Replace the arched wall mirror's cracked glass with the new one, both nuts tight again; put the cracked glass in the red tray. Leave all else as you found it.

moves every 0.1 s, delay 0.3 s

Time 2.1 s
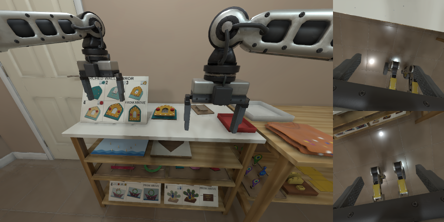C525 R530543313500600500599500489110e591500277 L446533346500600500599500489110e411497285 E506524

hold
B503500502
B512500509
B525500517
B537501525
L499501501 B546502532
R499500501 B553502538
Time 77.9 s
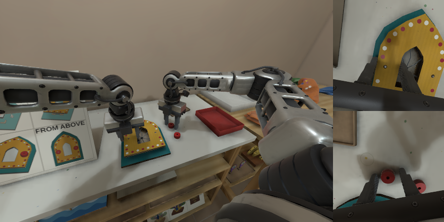C532 R507585348500600500581499441045e575527326 L466577323491597524595500532046e428506254 E463532

R499481500 L500485475e490481484
R497479499500499500505 L499489459e484476476
R489478493500490500500 L497491450
R478479487500480500509 L494492448
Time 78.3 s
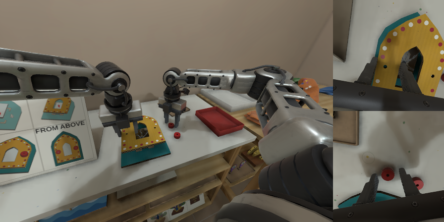C532 R507581348500600500581500441045e575526326 L466570320491597525595500532046e427502252 E463532

R465487479500469500500 L485492451
R457496474500461500510 L475492457
R454500471500458500500e461492509 L464492466e469494461
R456501473500460500504e460492506 L456492474e469499459
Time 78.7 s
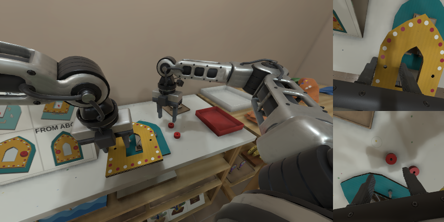C532 R500572344500600500592500460058e571523327 L464566298491596525595500532046e419492240 E463532

R465500479500469500500 L453492480
R476500485499479501500 L454493485
R489500493500489501500 L463495490
R497501498 L475497493
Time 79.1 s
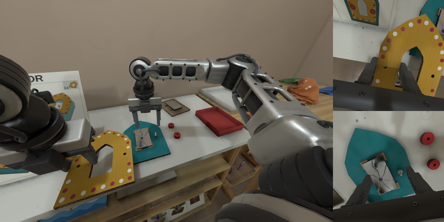C532 R480572332501600500598499520072e554520331 L448562284492597525595500532046e406490223 E463532

L488498497
hold
hold
hold
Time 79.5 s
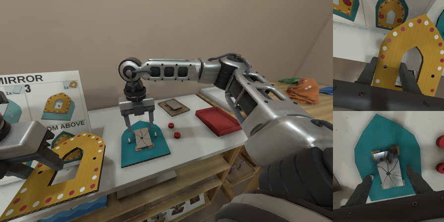C532 R476572329500600501594500533072e548520331 L434560280492597524595500532046e397494210 E463532

R501507500
R501515500499501500500
R500519501 L500500500
R500518501
R500517500
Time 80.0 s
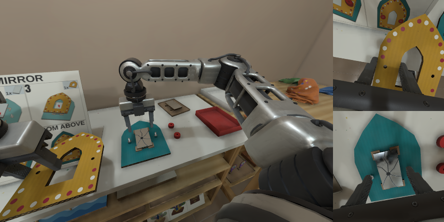C532 R476573329500600500594500533072e548520331 L433560280491597524595500532046e396494209 E463532

R500514500
R500509500
hold
R500500500
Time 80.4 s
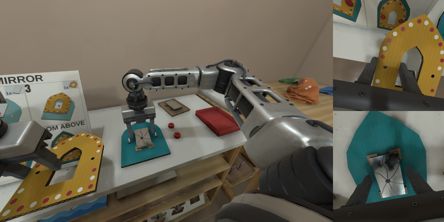C532 R476581329500600500595500532072e548524332 L433560280491597524595500532046e396494209 E463532

R500499500500500500460
R500499500500500500460
R500500500500500500460
R500500500500500500490
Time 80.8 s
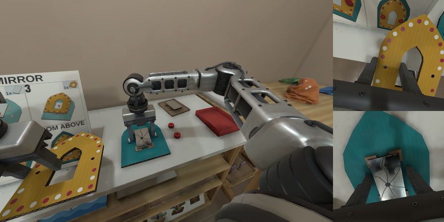C532 R476583329500600500595500532072e548525332 L433560280491597524595500532046e396494209 E463532

R500500500500500500490
R500500500500500500490
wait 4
R500496500
R500491500
R500484500
R502480500500501500500
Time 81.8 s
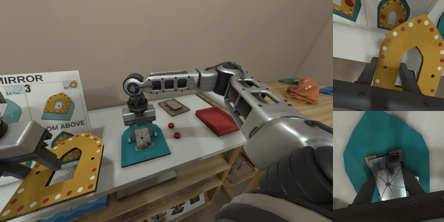C532 R476583329500600499595500532055e548525332 L433560280491597524595500532046e396494209 E463532

R513479504500506500500
R526482509500513500500
R539489513500519500500e538496493
R549496516500524500500
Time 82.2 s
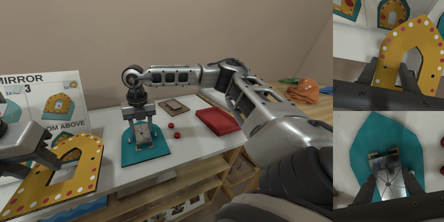C532 R477576330500600500595500531055e549522331 L433560280491597524595500532046e396494209 E463532

R553500517500526500500
R553500517500526499500
R553500517499525499500
R553500517499525500500
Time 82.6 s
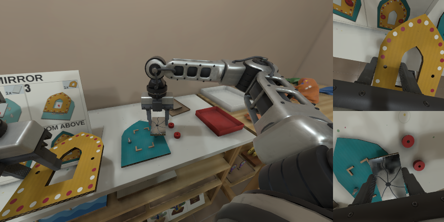C532 R496571336499600500600501500055e565521329 L433560280492597524595500532046e396494209 E463532

R553500518500526500500
R552500518500526499500
R552500517500526499500
R553500517500526499500
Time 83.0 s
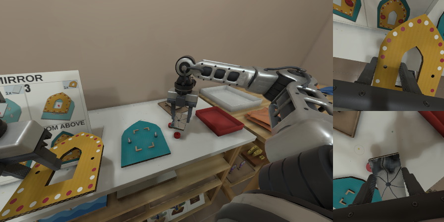C532 R519572344499600499592501461055e584527321 L433560280492597524595500532046e396494209 E463532

R553500517500525500500
R552500518500525500500
R552501517500525499500
R549504516500524499500
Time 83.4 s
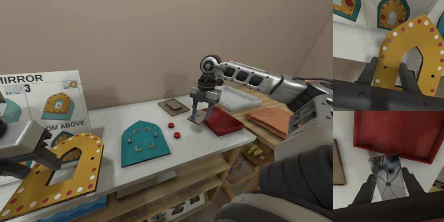C532 R542572351499600499570500428055e598532310 L433560280492597524595500532046e396494209 E463532

R534513511500517500500
R518522506500509500500
R507525503501503499500
R502521501
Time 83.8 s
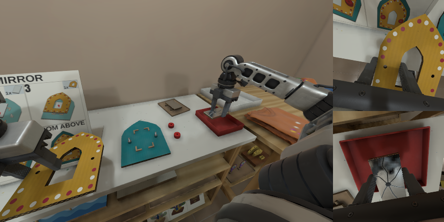C532 R564573359499600499539500408055e604536303 L433560280491597524595500532046e396494209 E463532

R500514500500500500500
R499507500
hold
hold
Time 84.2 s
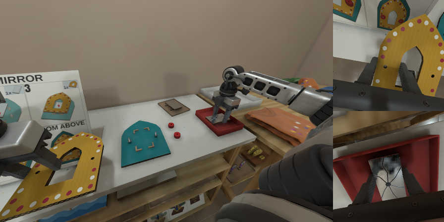C532 R567583360499600500535500406055e606537300 L433560280491597524595500532046e396494209 E463532

R500500500500500500516
hold
hold
hold
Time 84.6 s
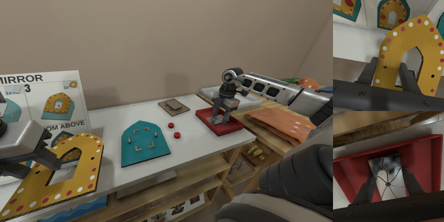C532 R567584360499600500535500406055e606537300 L433560280491597524595500532046e396494209 E463532

R500499500
R500494500
R500487500
R499483500
R498481501500501500500
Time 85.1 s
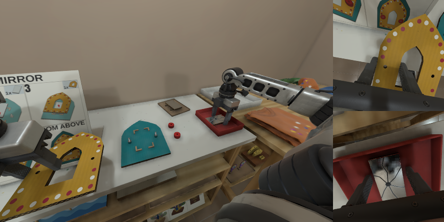C532 R567583360499600500535500406071e606537300 L433560280491597524595500532046e396494209 E463532

R491480506501506501500
R481481512502513502500
R469488520503521502500
R460497526504528503500
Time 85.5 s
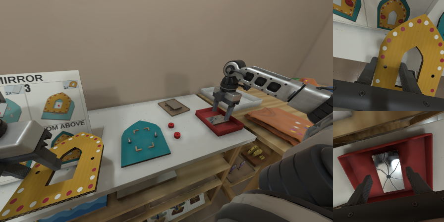C532 R566576360499600500533500406071e606536301 L433560280491597524595500532046e396494209 E463532

R456501529504530505500
R456500529504530505500
R455500529503531506500
R455500529503531507500e469490522
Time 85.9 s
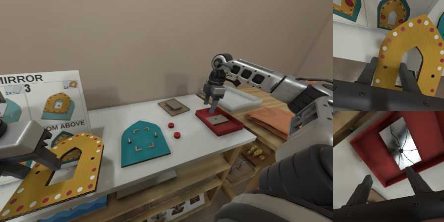C532 R551572370496600506499506400071e599533310 L433560280491597524595500532046e396494209 E463532

R456500529503530507500
R456499529503530507500
R457501528502529508500
R460501526502527508500
